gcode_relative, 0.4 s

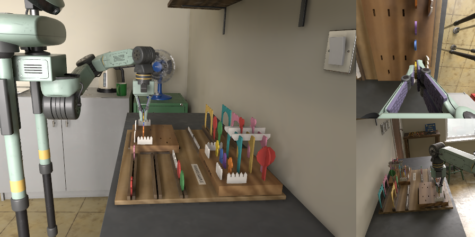R 519 88 94, 0 0 -100, -100 1 0, 3. Base. Camera 501 -1075 386, 13 96 -25, 99 -13 3

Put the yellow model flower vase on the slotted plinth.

G91 G1 X-0.1 Y0.0 Z-8.3 A0.0 B0.0 C0.0 S0.0
